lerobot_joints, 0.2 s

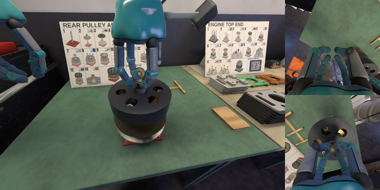R joints 119 30 -109 113 -69 52 161, 340 -37 168, 0 0 -100, -37 93 1, 15, tips 0 -14 123, 14 0 122, 0 14 123, -14 0 123. L joints 126 51 -127 122 -65 46 63, 371 181 188, -1 -1 -100, 99 -13 0, 18, tips 0 15 123, 15 0 123, 0 -16 124, -15 0 123. Torso joints 463. Base. Head -9 38. Camera 161 -14 269, 78 -13 -62, -16 -99 0
{"right_j1.pos": 118.9, "right_j2.pos": 30.0, "right_j3.pos": -109.3, "right_j4.pos": 113.0, "right_j5.pos": -69.0, "right_j6.pos": 51.6, "right_j7.pos": 160.7, "right_grip.pos": 12, "right_thumb_x.pos": 0.0, "right_thumb_y.pos": -13.6, "right_thumb_z.pos": 122.9, "right_index_x.pos": 14.0, "right_index_y.pos": 0.0, "right_index_z.pos": 122.2, "right_middle_x.pos": 0.0, "right_middle_y.pos": 14.4, "right_middle_z.pos": 123.3, "right_ring_x.pos": -13.6, "right_ring_y.pos": 0.0, "right_ring_z.pos": 122.6, "left_j1.pos": 125.9, "left_j2.pos": 51.3, "left_j3.pos": -127.0, "left_j4.pos": 122.0, "left_j5.pos": -65.2, "left_j6.pos": 46.3, "left_j7.pos": 62.7, "left_grip.pos": 14, "left_thumb_x.pos": 0.0, "left_thumb_y.pos": 15.5, "left_thumb_z.pos": 123.3, "left_index_x.pos": 15.1, "left_index_y.pos": 0.0, "left_index_z.pos": 123.0, "left_middle_x.pos": 0.0, "left_middle_y.pos": -16.0, "left_middle_z.pos": 123.7, "left_ring_x.pos": -15.4, "left_ring_y.pos": 0.0, "left_ring_z.pos": 122.7, "t1.pos": 463.3, "forward.pos": 0.0, "left.pos": 0.0, "turn_left.pos": 0.0, "pan.pos": -9.3, "tilt.pos": 38.0}

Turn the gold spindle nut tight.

{"right_j1.pos": 118.9, "right_j2.pos": 30.1, "right_j3.pos": -109.2, "right_j4.pos": 112.8, "right_j5.pos": -68.8, "right_j6.pos": 51.8, "right_j7.pos": 160.4, "right_grip.pos": 0, "right_thumb_x.pos": 0.0, "right_thumb_y.pos": -1.2, "right_thumb_z.pos": 116.5, "right_index_x.pos": -1.3, "right_index_y.pos": 0.0, "right_index_z.pos": 113.5, "right_middle_x.pos": 0.0, "right_middle_y.pos": -4.0, "right_middle_z.pos": 113.3, "right_ring_x.pos": 2.3, "right_ring_y.pos": 0.0, "right_ring_z.pos": 113.6, "left_j1.pos": 125.9, "left_j2.pos": 51.3, "left_j3.pos": -127.0, "left_j4.pos": 121.9, "left_j5.pos": -65.2, "left_j6.pos": 46.3, "left_j7.pos": 62.7, "left_grip.pos": 14, "left_thumb_x.pos": 0.0, "left_thumb_y.pos": 14.8, "left_thumb_z.pos": 123.3, "left_index_x.pos": 14.8, "left_index_y.pos": 0.0, "left_index_z.pos": 123.8, "left_middle_x.pos": 0.0, "left_middle_y.pos": -16.1, "left_middle_z.pos": 123.7, "left_ring_x.pos": -15.8, "left_ring_y.pos": 0.0, "left_ring_z.pos": 122.4, "t1.pos": 463.3, "forward.pos": 0.0, "left.pos": 0.0, "turn_left.pos": 0.0, "pan.pos": -9.3, "tilt.pos": 38.0}
